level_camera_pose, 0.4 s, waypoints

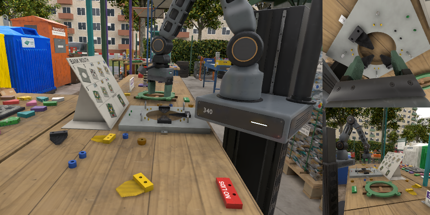R -2 170 870, -2 100 -1, -82 -2 57, 70. Base. Camera 302, 1 26 97, 100 -3 0
R500542468498600499418498557070 B500500500

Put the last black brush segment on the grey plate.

R483543441490599497469499595070
